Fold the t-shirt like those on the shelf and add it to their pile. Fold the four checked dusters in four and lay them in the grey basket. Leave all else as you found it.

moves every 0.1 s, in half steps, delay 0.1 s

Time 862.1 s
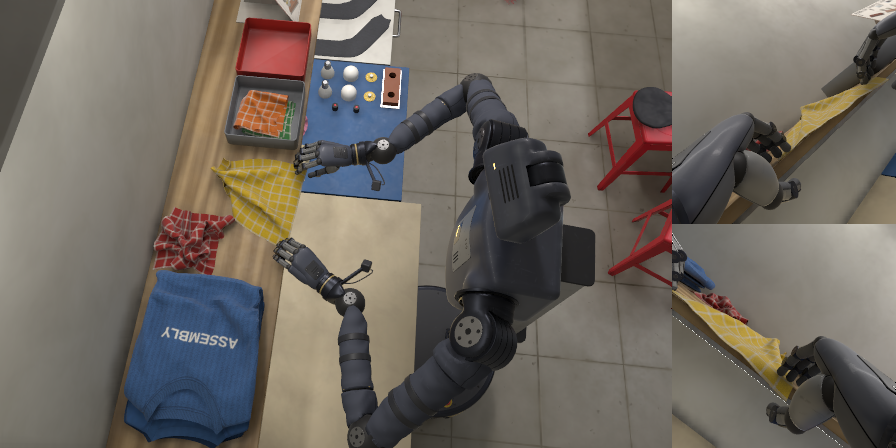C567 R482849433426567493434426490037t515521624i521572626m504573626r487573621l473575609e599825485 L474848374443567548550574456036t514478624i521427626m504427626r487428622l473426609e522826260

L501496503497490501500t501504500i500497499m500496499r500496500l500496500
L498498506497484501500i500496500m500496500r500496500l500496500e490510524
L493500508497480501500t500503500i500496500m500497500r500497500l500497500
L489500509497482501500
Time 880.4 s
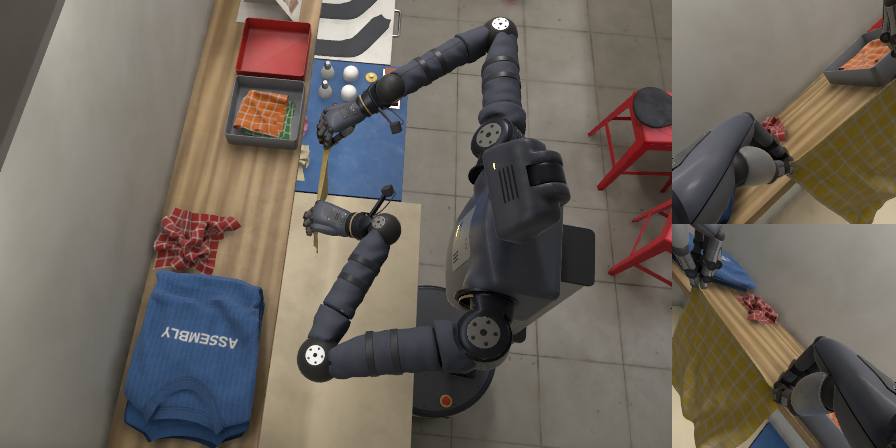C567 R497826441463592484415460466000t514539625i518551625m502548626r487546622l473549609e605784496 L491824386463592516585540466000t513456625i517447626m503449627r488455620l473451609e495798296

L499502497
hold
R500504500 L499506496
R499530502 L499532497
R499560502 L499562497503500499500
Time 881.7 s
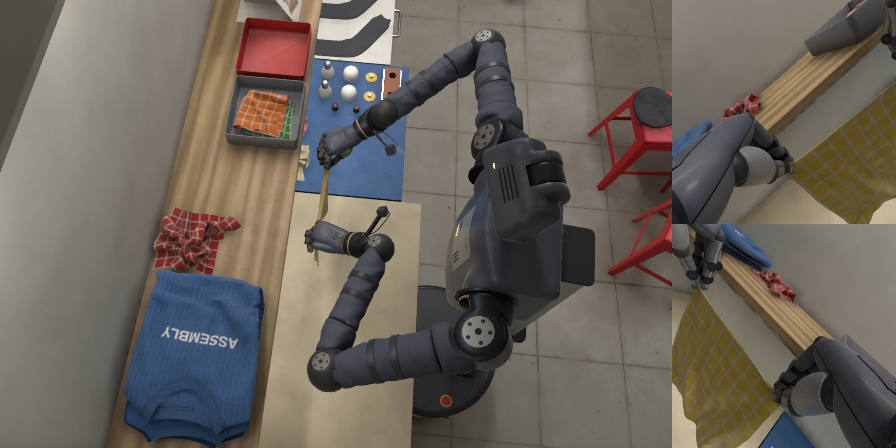C567 R497857441465592482415460465000t514539625i518551625m502548626r487546622l473549609e600795496 L491855386464592517585539466000t513456625i517447626m503449627r488455620l473451609e500813293

R497556503 L499556497501500498500e512524496
R495550502500500500500 L498554499e512524496
R493548502498500499500 L494552498501502498500e510518495
R490548503499500497500 L491550497
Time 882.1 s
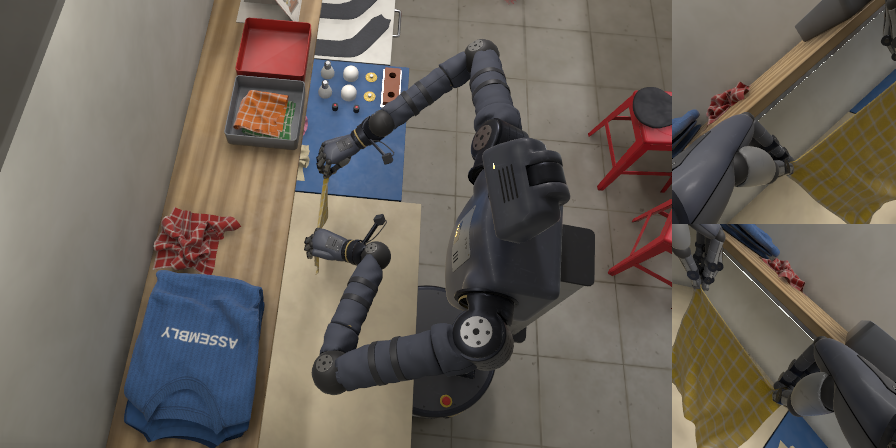C567 R497869441465592482415461465000t514539625i518551625m502548626r487546622l473549609e598803494 L490867386465592518586539466000t513456625i517447626m503449627r488455620l473451609e503819293

R487546502 L488546498501500498500
R487542502501498498500 L488544498501500498500
R490540503 L492542497
R493536502 L497540497501500498500e506510500
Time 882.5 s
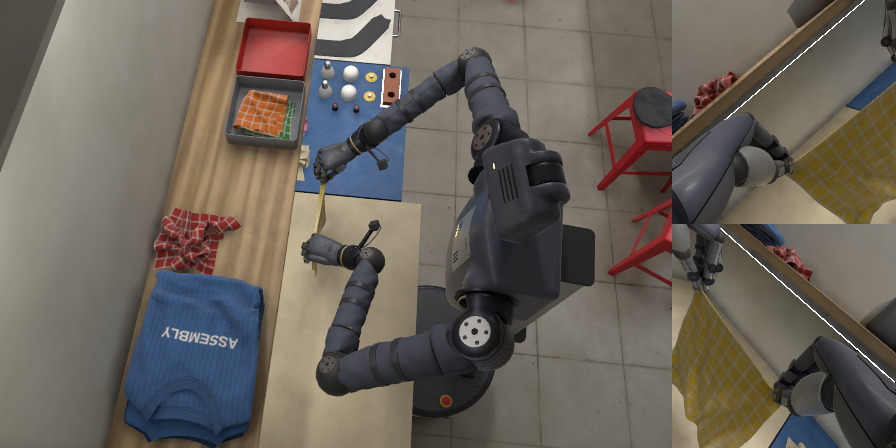C567 R494878442467592481414462465000t514539625i518551625m502548626r487546622l473549609e594808493 L488876386466592518586538466000t513456625i517447626m503449627r488455620l473451609e505822292

R502534501 L501534498
R506530502 L505530498
R511528499 L512530496
R513524500 L516526495500502500500
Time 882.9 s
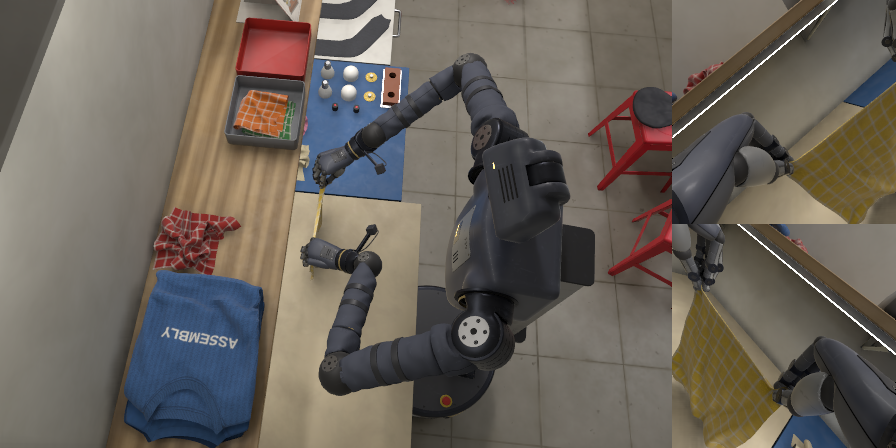C567 R494886442467592481414462465000t514539625i518551625m502548626r487546622l473549609e593812491 L487884386467593519586538467000t513456625i517447626m503449627r488455620l473451609e506825293

R517520499 L518522496
R520516498500502500500 L520518496
R524514498 L525516494
R526512498 L528514493e506510502
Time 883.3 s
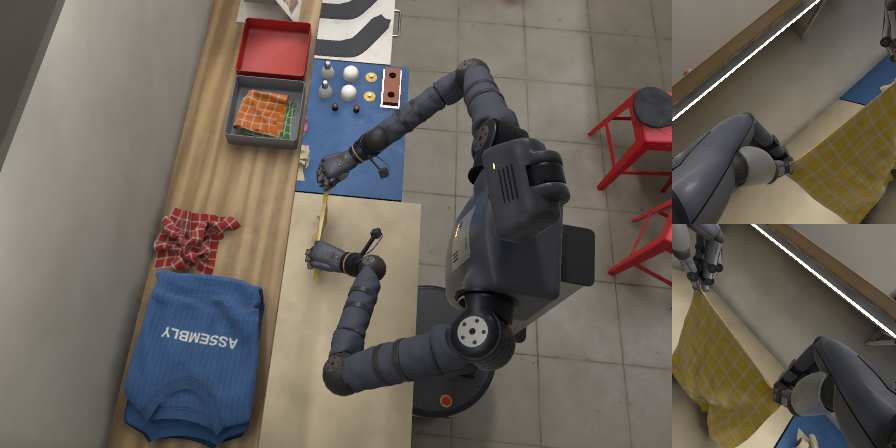C567 R497890441467592481414462465000t514539625i518551625m502548626r487546622l473549609e596816489 L491888386467592519586538466000t513456625i517447626m503449627r488455620l473451609e508828293

R528512497502502501500 L532514494
R532514498 L532516494
R535518497501502498500 L536520493
R535522497501504498500 L538524494499500497500
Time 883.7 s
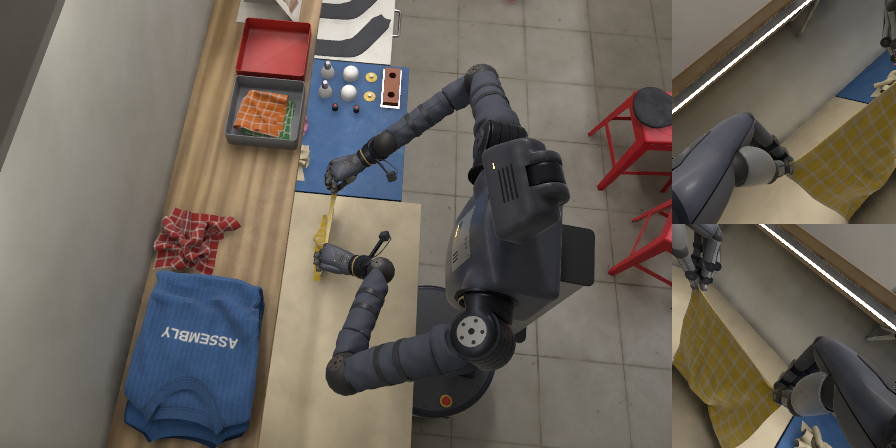C567 R504893441467593482414462466000t514539625i518551625m502548626r487546622l473549609e603819488 L497891385467592519586538466000t513456625i517447626m503449627r488455620l473451609e510831293

R537528498503504499500 L538530494e514518507
R539532496503504499500 L540534495497500497500
R539534496503504497500 L540536495
R537536496503504497500 L541536493497500497500
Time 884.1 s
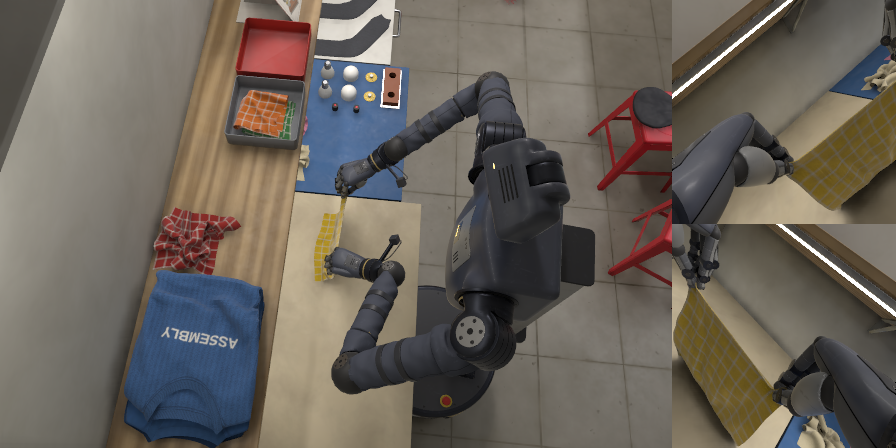C567 R512898440468593483412464468000t514539625i518551625m502548626r487546622l473549609e611823484 L505897384468593518587536466000t513456625i517447626m503449627r488455620l473451609e514835295

R535538495506504496500 L538540494495498496500
R535540495506504494500 L538542494494498494500e518520515
R535542497506504494500 L536544493492500493500e516518514
R532544498507504492500 L535546495492500491500e519520513
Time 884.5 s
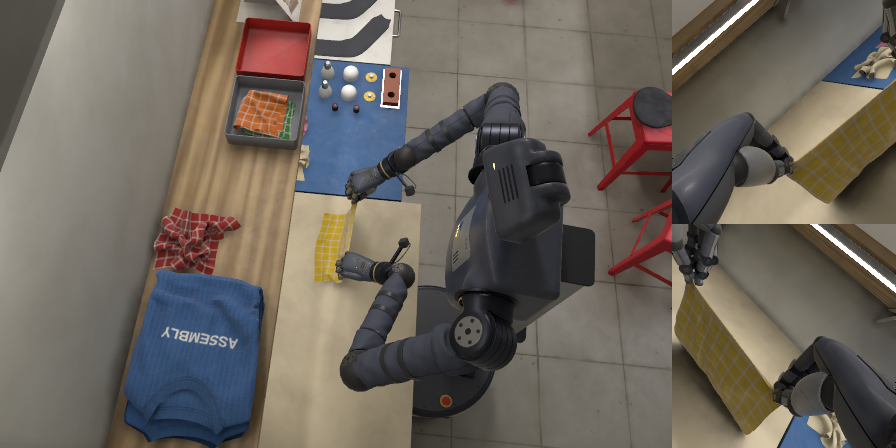C567 R520907438471595487410468470000t514539625i518551625m502548626r487546622l473549609e618828479 L513905383471595515588532466000t513456625i517447626m503449627r488455620l473451609e518840297

R530544498507504492500 L534546495492500491500e520518511
R527540496507504492500 L530542493492500491500e518516508
R524536498506504489500 L527538495495500490500e515514505
R522534499504504489500 L523536495495500490500e513512505
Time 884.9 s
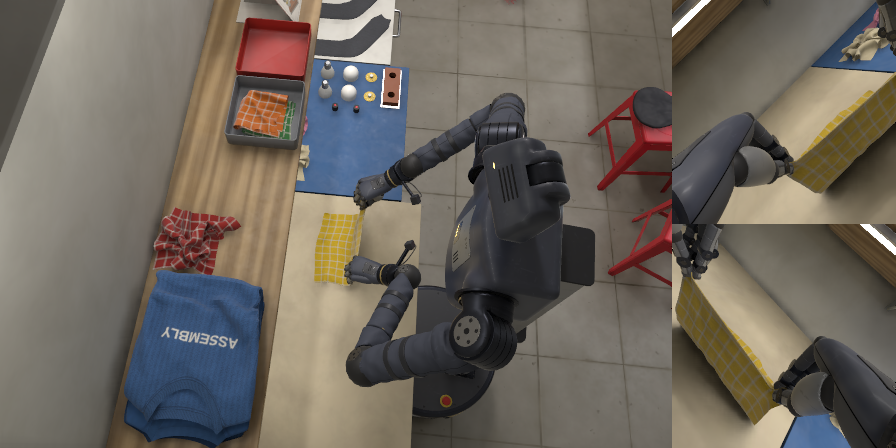C567 R527916438476597492408475471000t514540625i518551626m502548626r487546622l473549609e623833474 L520914382476597509590525464000t513456625i517447626m503449627r488455620l473451609e522844300

R520532498503502491500 L521536494495500490500e511510504
R517530499503502491500 L519534494495500490500e510508501
R513526500503504491500 L516526495497500490500e508506501
R511518499504502493500 L514520496498500493500
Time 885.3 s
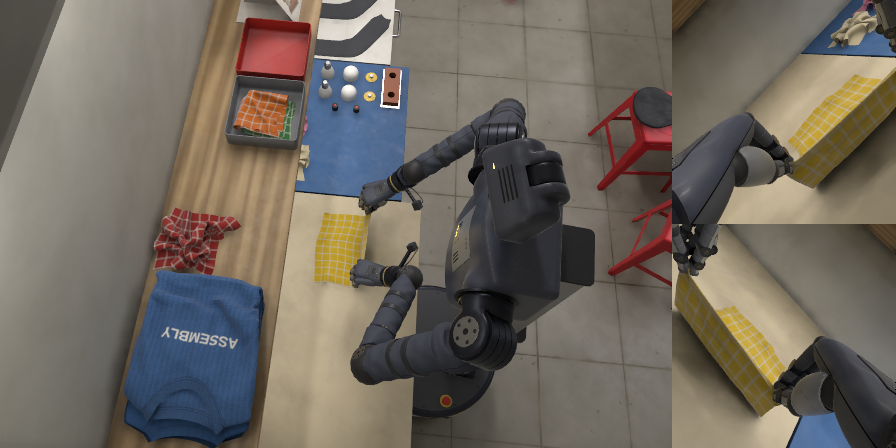C567 R532923437483598495405482473000t514540625i518551626m502548626r487546622l473549609e623835471 L525921382483598506592518464000t513456625i517447626m503449627r488455620l473451609e525847302

R506510500 L508514494498500495500
R502504501501500498500 L504506495
hold
hold
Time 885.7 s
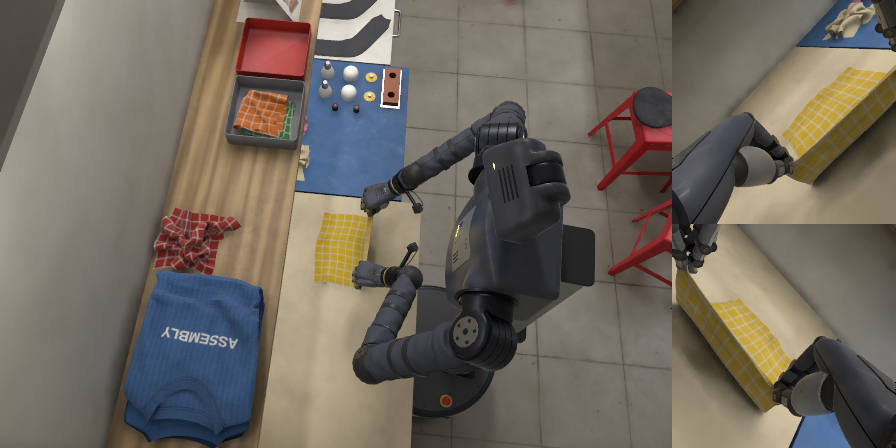C567 R533926437486599496405486474000t514540625i518551626m502548626r487546622l473549609e623836470 L527924381487599505592514464000t513456625i517447626m503449627r488455620l473451609e526847302

hold
R490504503501500496500 L492508497499502496500
R482508504501500492500 L481512500499502491500
R473510504502500488500 L472514503498500489500
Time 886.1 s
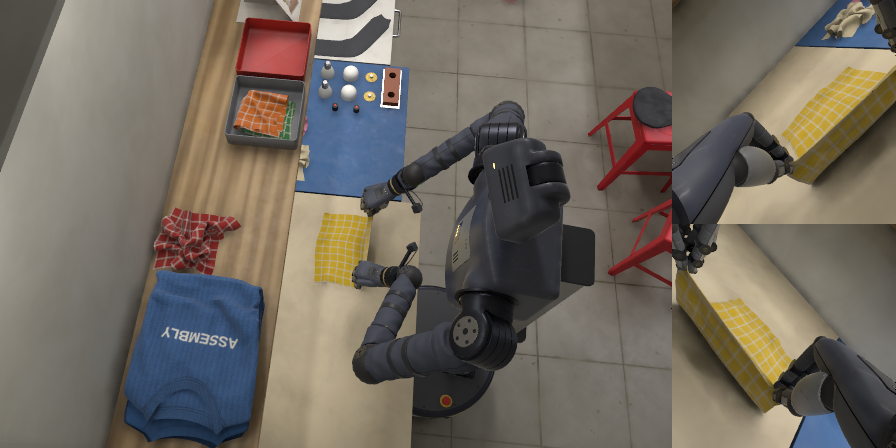C567 R533926437488599496404487474000t514540625i518551626m502548626r487546622l473549609e622836471 L526924382488599505592513464000t513456625i517447626m503449627r488455620l473451609e525847302

R471510505502500488500 L467516504498500487500
R470510507501500485500 L465516503499500485500e480484502
R471510505501500485500 L467514504499500485500
R468508506501500485500e442494516 L466510505498502487500
